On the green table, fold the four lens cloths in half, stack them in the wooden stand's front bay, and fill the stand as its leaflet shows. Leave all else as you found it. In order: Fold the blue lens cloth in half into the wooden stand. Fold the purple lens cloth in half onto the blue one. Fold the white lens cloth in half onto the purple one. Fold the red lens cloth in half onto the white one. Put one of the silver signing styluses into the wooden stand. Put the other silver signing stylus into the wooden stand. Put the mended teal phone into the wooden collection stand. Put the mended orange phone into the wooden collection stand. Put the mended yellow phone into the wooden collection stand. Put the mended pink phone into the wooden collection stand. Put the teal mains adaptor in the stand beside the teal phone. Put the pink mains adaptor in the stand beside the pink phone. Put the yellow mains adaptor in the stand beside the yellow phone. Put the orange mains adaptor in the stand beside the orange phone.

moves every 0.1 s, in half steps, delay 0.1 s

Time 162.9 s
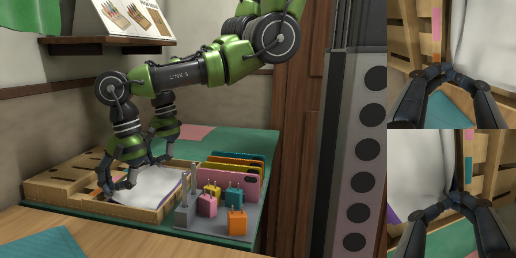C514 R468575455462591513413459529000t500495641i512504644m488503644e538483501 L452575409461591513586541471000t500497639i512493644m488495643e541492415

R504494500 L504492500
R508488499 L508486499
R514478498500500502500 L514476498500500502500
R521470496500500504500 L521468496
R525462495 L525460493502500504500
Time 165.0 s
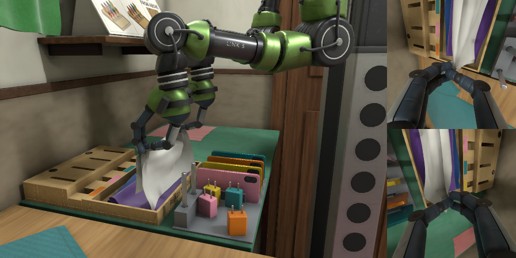C514 R491547447453587515418450527000t500495641i512504644m488503644e559491510 L476546400453587516582550472000t500497639i512493644m488495643e572494420

R541474488 L548474487
R541476488502500502500 L546476487500500502500
R537480490 L543480489
R531484493 L535484490500500502500
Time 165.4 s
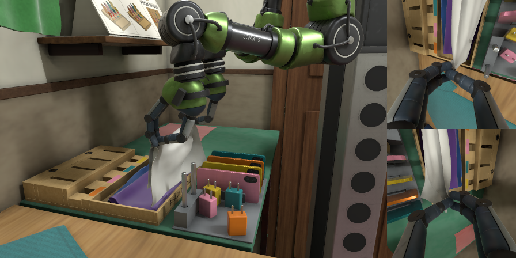C514 R498543445452586515418449527000t500495641i512504644m488503644e561492510 L483542398452586516582551472000t500497639i512493644m488495643e577493423

R523488494 L529488493
R514492498
hold
hold
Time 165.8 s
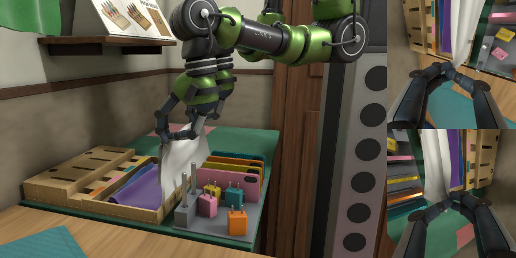C514 R501541444452586516418449527000t500495641i512504644m488503644e562492510 L487541397451586516581551472000t500497639i512493644m488495643e580492425

L504498500
hold
hold
hold
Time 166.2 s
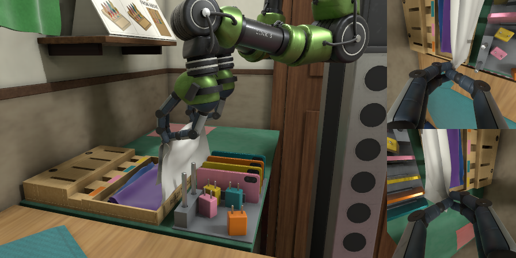C514 R501541443452586516418449527000t500495641i512504644m488503644e562492510 L488541396452586516581551472000t500497639i512493644m488495643e580492425

hold
hold
R506500501 L506500501
R510500499498502498500 L512500499500498498500
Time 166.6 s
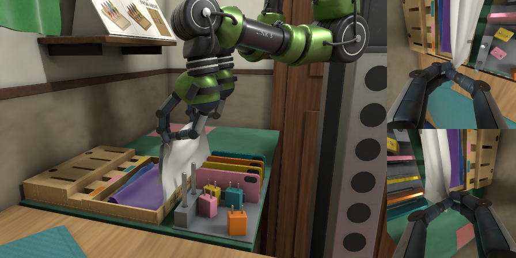C514 R501541443452586516418449527000t500495641i512504644m488503644e562492510 L488541396452586516581551472000t500497639i512493644m488495643e580492425

R512502499 L516502498498498496500
R512504499498502496500 L516504498499498494500
R510512501498500496500 L512514499499500494500
R506522501498500496500 L506522501498500496500
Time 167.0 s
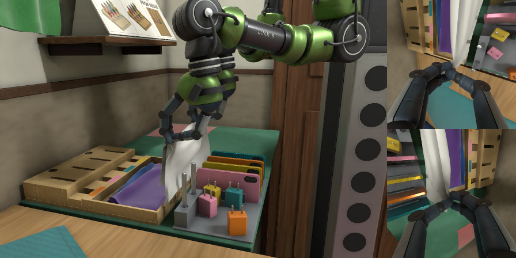C514 R502541443453587516418451528000t500495641i512504644m488503644e562492511 L490541396453587516583549473000t500497639i512493644m488495643e580492425

R502530502498500496500 L500530502
R498534504 L496532504498500498500
R491532505 L491532505
R487530507 L485528506
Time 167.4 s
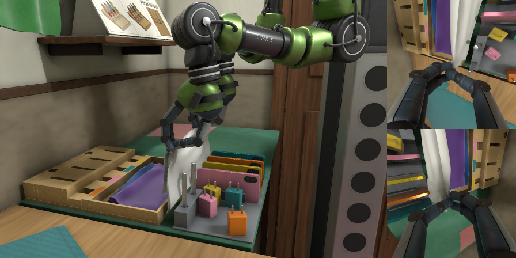C514 R502546443455588515417453528000t500495641i512504644m488503644e562492511 L489546396455588515584547473000t500497639i512493644m488495643e580492425

R481526508 L481526508
R479526510 L477524510
R479524510 L475524509
R479524510498500500500 L477524510
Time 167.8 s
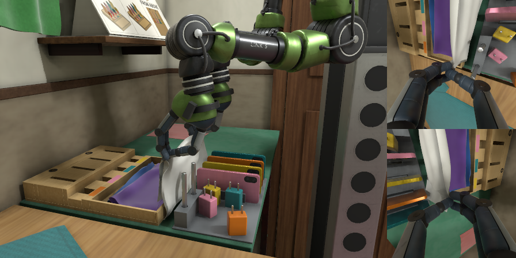C514 R499551444455588515417453528000t500495641i512504644m488503644e561492510 L486551397455588515584547472000t500497639i512493644m488495643e577493423

R479522510498500498500 L477522510498500498500
R479522510 L477522512
R479522510498500498500 L475520509498500498500
R479522510 L477520512
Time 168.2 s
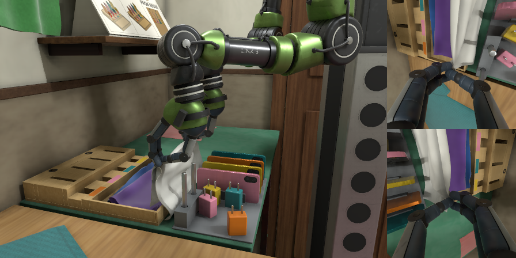C514 R495555446456589514416454529000t500495641i512504644m488503644e559491510 L482555399456589514584546472000t500497639i512493644m488495643e573493421

R479520510 L475520509500500498500
R479520510500500498500 L475520511
R479520510 L475520511
R479520510 L475518511
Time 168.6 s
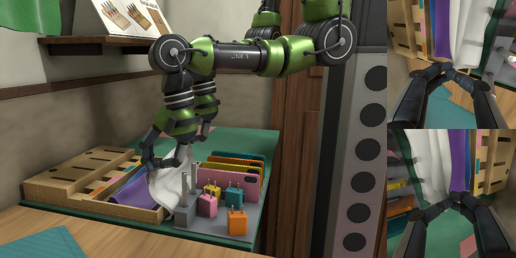C514 R492558447457589514416455529000t500495641i512504644m488503644e557491508 L478558400457589514585545472000t500497639i512493644m488495643e569494419

R477518510 L475518509
R477518510498500500500 L475518509498500498500
R477520510 L475518511
R479520510 L475520511
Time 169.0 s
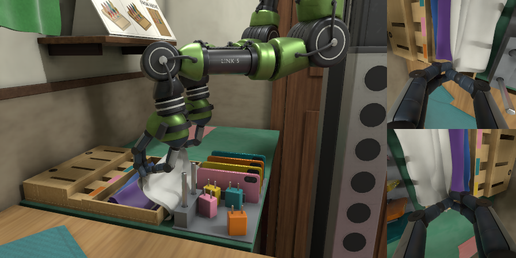C514 R488562448458589514415455529000t500495641i512504644m488503644e555490507 L473562401458590514585544472000t500497639i512493644m488495643e565494418

R477520510 L475520511
R477520510500500498500 L475520511
R477520510 L475520509
R477520510 L475518509500500498500
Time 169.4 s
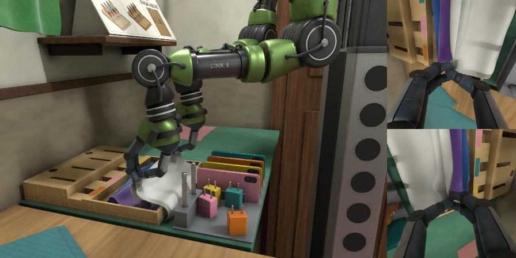C514 R484565449458590514415456529000t500495641i512504644m488503644e552489506 L469565403458590514585544472000t500497639i512493644m488495643e560494417

R477520510498500500500 L475520509
R477520510498500500500 L475518511
R477520512 L475520511
R477520512498500498500 L475518511
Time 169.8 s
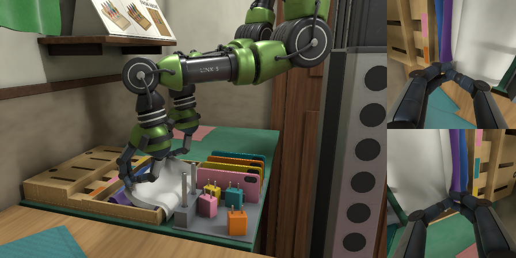C514 R479569451459590513415457529000t500495641i512504644m488503644e549488505 L464569404459590514586543472000t500497639i512493644m488495643e555494416

R477518510 L473518511498500498500
R477516510 L473516509
R479516510500500498500 L475516509
R481514510 L479514510
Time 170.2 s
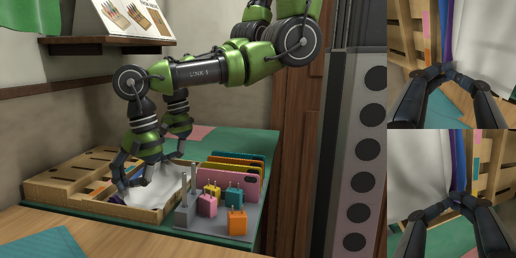C514 R475572452460591513414458529000t500495641i512504644m488503644e545486503 L460572406460591513586542472000t500497639i512493644m488495643e549493416

R485510506 L483510508500500498500
R489508507 L487506507
R494502503498500500500
hold
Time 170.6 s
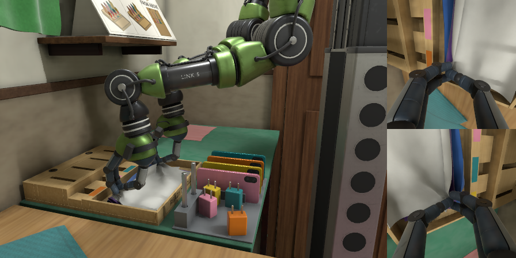C514 R473574453460591513414458529000t500495641i512504644m488503644e542485502 L457574407461591513587541472000t500497639i512493644m488495643e546493415

hold
Lt500487492m500513494
hold
hold
Rt500514493i500489494m500488493 Lt500491495i500511495m500511495
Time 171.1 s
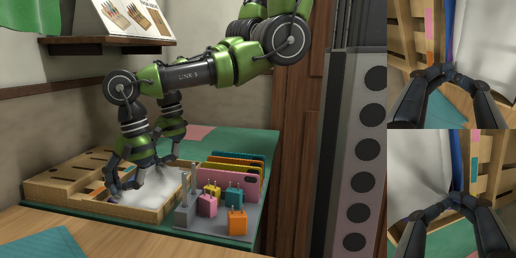C514 R472574453461591512414459529000t500495641i512505644m488503644e542485502 L456574407461591513587541472000t500497639i512495644m488495644e546493415

Rt500502499i500500499m500499498 Lt500504501i500501499m500500499
Rt500488504i500512502m500513502 Lt500520505i500489502m500488502
Rt500483505i500516503m500517503 Lt500522506i500485503m500484503
Rt500481505i500516503m500517503 Lt500522506
Rt500490502i500509501m500510501
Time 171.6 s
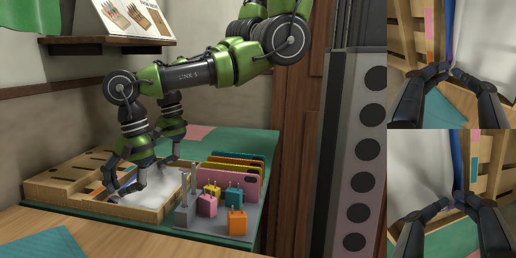C514 R472574453461591512414459529020t500481645i512518647m488518647e542485502 L456574407461591513587541472017t500517645i512483646m488482646e546493415

Rt500497500i500503500m500504500
Lt500502500i500498500
R502498502m500499500
R500496504 L500496502
R498490504 L496490504
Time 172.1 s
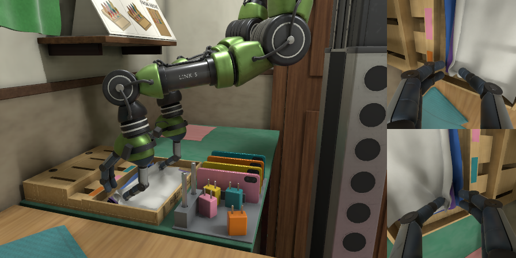C514 R472574453461591512414459529026t500478645i512521647m488521647e542485502 L456574407461591513587541472026t500522646i512479647m488479647e546493415

R496486504 L494484503
R496478504 L496478504
R500472504498500498500 L500472502500500498500
R504468502492500495500 L504468500503502492500
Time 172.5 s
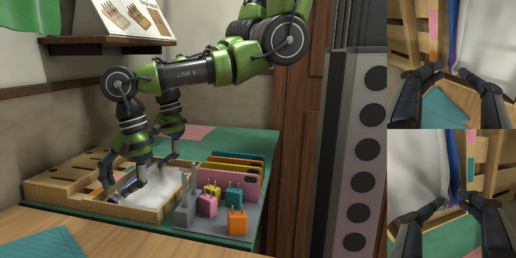C514 R471571453461591512414459529026t500478645i512521647m488521647e543486503 L455571407461591513587541472026t500522646i512479647m488479647e545493415

R508470501487500493500 L508470499507502487500
R513476495481498492500i500499500m500499500 L512476499510502483500t500497499i500502499m500502499
R515486492481498492500t500507498i500494498m500494498 L520484504512502483500t500489496i500508497m500509497
R516492484481498492500t500503500i500497500m500496500 L527492511512502483500t500495500i500505500m500505500
